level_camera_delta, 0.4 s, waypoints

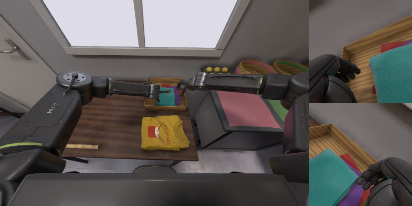R 161 498 449, -19 98 -2, -13 0 99, 50, tips 13 8 104, 18 70 105, 4 71 106, -11 71 102, -24 73 92. L 14 532 447, 20 98 9, 25 4 -97, 81, tips 13 11 103, 18 -89 104, 3 -90 106, -11 -90 102, -24 -87 86. Base. Head 0 54. Camera 1383, 0 81 59, 100 0 0

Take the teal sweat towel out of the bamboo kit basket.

R504498499500500500501t500500500i500500500m500500500r501500500l500500500 L495558498501495501500t500500501i500499500m500500500r500500500l500500500 B500500500 E501500
